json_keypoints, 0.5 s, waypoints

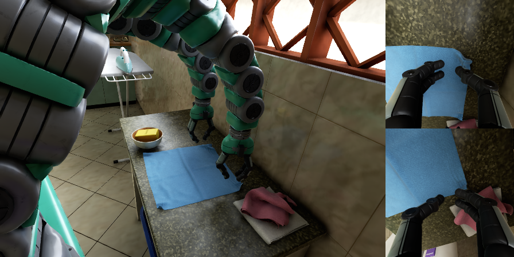R 592 -217 63, 1 0 -100, 76 -64 0, 20, tips 0 -19 146, 12 18 147, -12 18 147. L 671 13 63, 0 0 -100, 91 -41 0, 20, tips 0 19 145, 12 -18 147, -12 -18 147. Camera 130 -509 511, 60 64 -48, 74 -67 4
{"right": {"points": [590.9, -217.5, 183.0, 576.5, -204.5, 62.9, 606.9, -230.2, 63.1], "thumb": [0.0, -19.1, 145.6], "index": [11.5, 18.0, 146.7], "middle": [-11.5, 17.7, 146.9]}, "left": {"points": [670.3, 13.0, 183.0, 689.1, 4.8, 63.1, 652.3, 21.2, 63.0], "thumb": [0.0, 19.2, 145.3], "index": [11.5, -18.2, 146.9], "middle": [-11.5, -18.1, 146.7]}}

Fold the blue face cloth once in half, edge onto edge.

{"right": {"points": [506.8, -185.1, 184.0, 487.5, -178.1, 64.1, 525.5, -191.0, 63.9], "thumb": [0.0, -18.7, 145.5], "index": [11.5, 17.7, 146.8], "middle": [-11.5, 17.6, 146.9]}, "left": {"points": [582.1, 38.7, 185.8, 600.4, 30.8, 65.8, 563.8, 47.1, 65.9], "thumb": [0.0, 19.3, 145.6], "index": [11.5, -18.4, 146.9], "middle": [-11.5, -17.7, 146.9]}}
